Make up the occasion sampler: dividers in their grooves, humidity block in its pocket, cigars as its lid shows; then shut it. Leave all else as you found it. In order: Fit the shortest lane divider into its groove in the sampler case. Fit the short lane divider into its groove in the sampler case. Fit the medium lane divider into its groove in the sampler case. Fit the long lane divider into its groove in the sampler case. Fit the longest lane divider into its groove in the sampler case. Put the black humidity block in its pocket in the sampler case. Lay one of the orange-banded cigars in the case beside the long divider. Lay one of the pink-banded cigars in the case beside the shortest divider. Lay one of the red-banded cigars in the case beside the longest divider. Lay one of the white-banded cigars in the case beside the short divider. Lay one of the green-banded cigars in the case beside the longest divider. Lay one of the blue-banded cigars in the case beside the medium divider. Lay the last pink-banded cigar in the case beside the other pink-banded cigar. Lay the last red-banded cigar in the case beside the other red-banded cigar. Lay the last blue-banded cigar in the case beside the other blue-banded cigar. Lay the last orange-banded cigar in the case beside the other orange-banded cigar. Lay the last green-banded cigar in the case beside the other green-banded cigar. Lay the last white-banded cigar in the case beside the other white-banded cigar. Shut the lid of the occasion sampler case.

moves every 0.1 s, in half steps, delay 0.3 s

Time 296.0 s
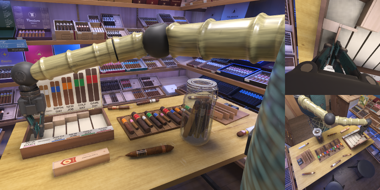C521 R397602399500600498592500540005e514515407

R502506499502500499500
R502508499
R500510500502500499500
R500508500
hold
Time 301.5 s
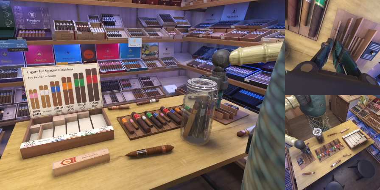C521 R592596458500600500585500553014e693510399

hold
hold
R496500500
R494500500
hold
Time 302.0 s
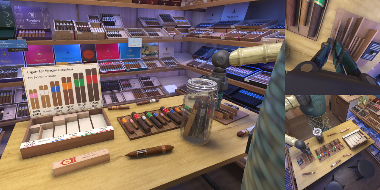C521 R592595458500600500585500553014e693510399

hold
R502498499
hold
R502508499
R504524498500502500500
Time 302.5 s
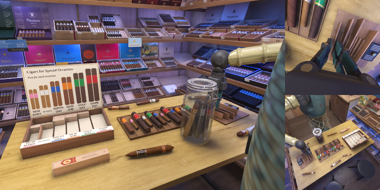C521 R591595458500600500585500553014e692509400

R504534498
R502536499
R500526500
hold
hold
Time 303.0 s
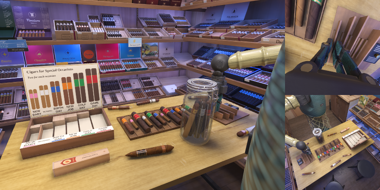C521 R592601459500600500585500552014e692510400

R498498496500500500486
hold
hold
hold
R499494498
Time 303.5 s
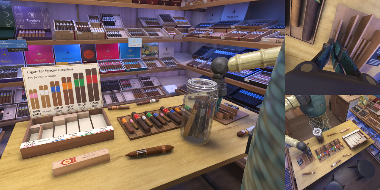C521 R592603458500600500585500552005e691510401

R497476499
R497452499
R495430498
R482420499
R448436496
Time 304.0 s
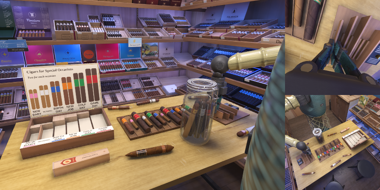C521 R592600458500600500585500552005e692510400

R414458492502502499500
R396482489
R389494488501502502500e429486564
R387498489501502502500e422488563
R389500488501502502500e417490561
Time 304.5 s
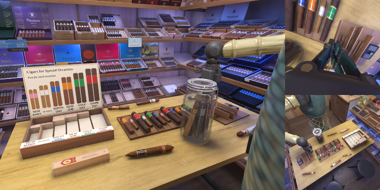C521 R579585457500600501586500552005e688508404

R390500490503502501500e416490557
R390502490503504501500e412490554
R387500489e402484552
R387498489501502502500e405488547
R387496489
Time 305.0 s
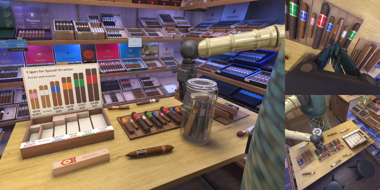C521 R546585454500600502587499549005e661503423

R389498488501502502500
R390502485503502501500
R391500483503502501500
R391498478503504503500
R391498474e401500518
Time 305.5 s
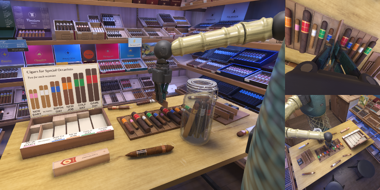C521 R516585450499600502588500548005e633500434

R392498469e400504514
R395500468501502502500e400502509
R396498463e398502506
R396500459503502501500
R396498455503504501500
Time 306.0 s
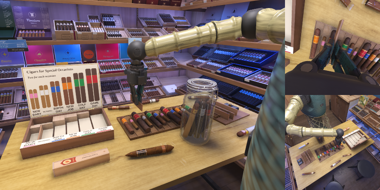C521 R487585443499600503589500546005e605500439

R399502451
R399498451501502502500
R401498450502502504500e402508485
R399500451503502503500e403510480
R399500451503502501500e403506476
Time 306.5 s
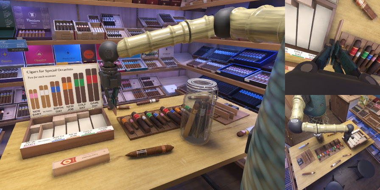C521 R459585431499600504590500543005e577499437

R399498451503502501500e403502471
R401500450e406508468
R401500450501502502500
R400500453501504502500
R405506453
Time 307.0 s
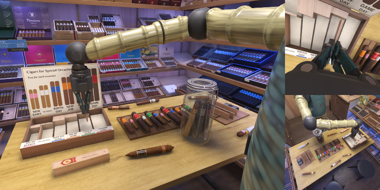C521 R435585418498600506591499542005e556501432

R415510458503502503500
R442522470
R468528485
R487520495
R497506499
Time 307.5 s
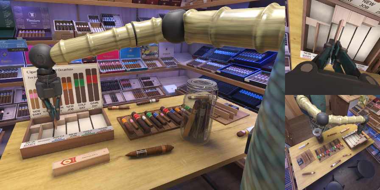C521 R410587406497600507592500540005e530504420

hold
hold
hold
R501500502
R503500501
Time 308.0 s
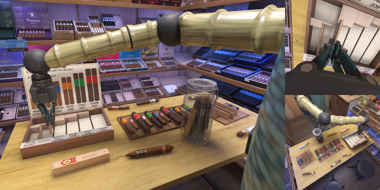C521 R408590404497600507592500540005e526506417

R504500500
hold
hold
R500500500
R500502500
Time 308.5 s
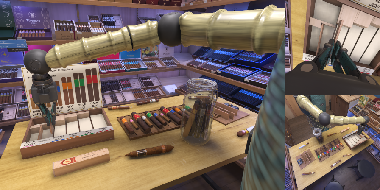C521 R408590405497600507592500540005e527506417

R499506498
R501508497498500501500
R500508496
R501508497
R501508497
R501508497
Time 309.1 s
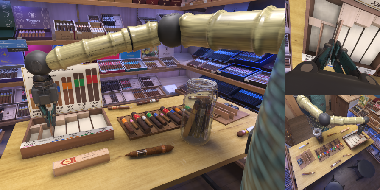C521 R408592404496600506592501540005e527507417

R500506496
R502506495
R502504495499500498500
R501506497497500499500
R500508500495500498500
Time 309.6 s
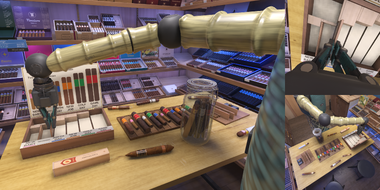C521 R409594404497600506592501540005e527508417

R500510500495500498500
R497510499495500498500
R498510501495500498500
R498512501495500498500
R498512501497500497500
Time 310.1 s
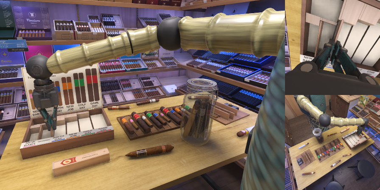C521 R409596404498600502592501539005e526510417

R497510499497500499500
R497510499497500499500
R498510501
R500510500
R500508500
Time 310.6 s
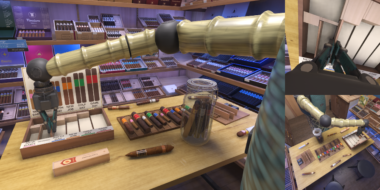C521 R408599404500600499592500539005e525512416

R500508500
hold
R503504501
hold
R504502500
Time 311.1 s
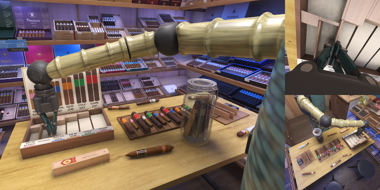C521 R408602404500600498592500540005e524514415

R503504501
R502508499502500499500
R502510499
R502510499
hold
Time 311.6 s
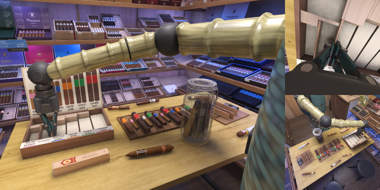C521 R408602404500600499592501540005e524515416

hold
hold
R503502501502500499510
R503502501502500499508
hold
hold
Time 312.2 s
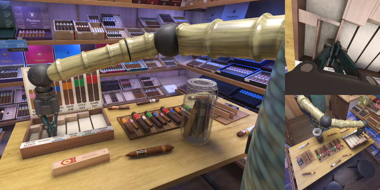C521 R408604404500600499592501540005e524515415

R497488497
R497468497
R510450502
R531438511e534470525
R556450524
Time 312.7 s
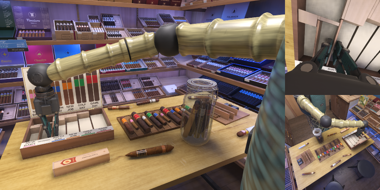C521 R408602404500600500592500540014e524515415

R580474536498498501500
R598492541
R604500541499498498500
R602500542499498498500
R602500542
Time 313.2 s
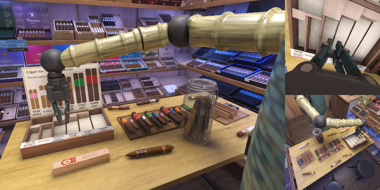C521 R422591410499600500591501540014e536508423

R605500543499498498500e603500533
R605500543499496498500
R603500544
R600500543500498500500
R601498540500498500500
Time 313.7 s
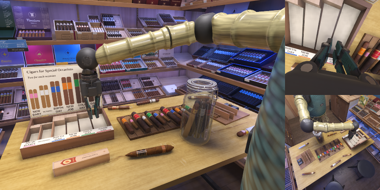C521 R452591423500600500591500543014e569505436

R601498540499498498500
R602498542499498498500e599498504
R600498543e598504500
R601500540499498498500e602504496
R602496537e596500492
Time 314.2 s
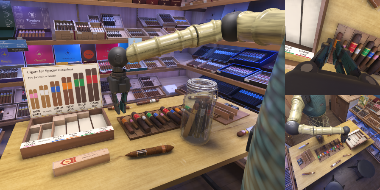C521 R479591435499600500590501544014e596503439

R603500535499498498500
R603498533
R605500532500498500500
R604498530500496500500
R605498528
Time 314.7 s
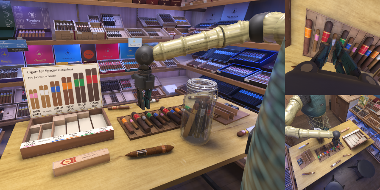C521 R507590445499600500589501546014e624503437

R604498526499498498500e593508468
R606498525e593512463
R607498522501498497500
R605498523
R604498521499498498500
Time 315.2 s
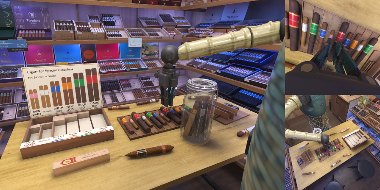C521 R533590453499600499588501548014e645503430

R606498521499496498500
R607500522
R607498522500498500500
R604498521
R606498521500498500500
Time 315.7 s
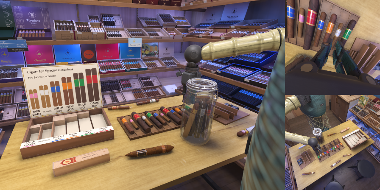C521 R562590459500600500587500550014e669505418

R606498521
R606498521501498497500
R604498521501498497500
R603502522499498498500
R600506521
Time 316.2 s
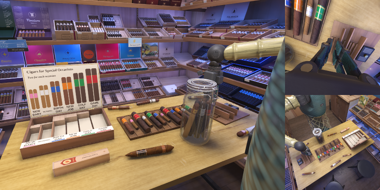C521 R591590466499600500586501551014e689508403

R578514515502498499500
R547528509502498499500
R519528503
hold
R496498495
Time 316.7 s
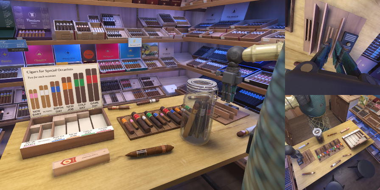C521 R617594472499600500585501553014e701512389

hold
hold
hold
R491498495
R489496494
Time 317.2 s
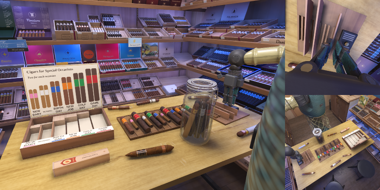C521 R618595472500600500585500553014e701512389

R489496494
R491498495
hold
hold
hold
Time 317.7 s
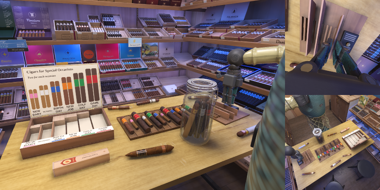C521 R616595471500600500585500553014e701512389

R502502499
R504512500
R505528502500502500500
R505538502
R503540503
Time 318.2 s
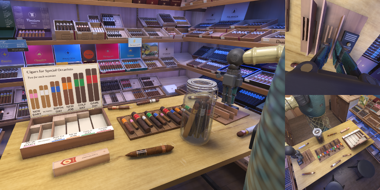C521 R616595471500600500585500553014e701512389

R503532501
hold
hold
R500500500
R500500500500500500486
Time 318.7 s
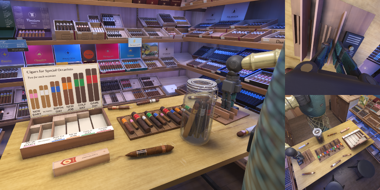C521 R617603472500600500585500552014e700512391

hold
hold
hold
R497488497
R497468497
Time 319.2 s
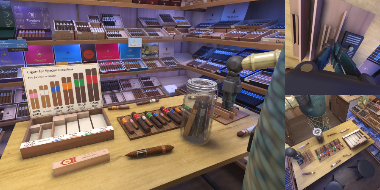C521 R617603472500600500585500552005e700512391

R495442498
R492422497e508496492
R468424492e496492506
R430446484e479492526
R400470479500502500500e465490545
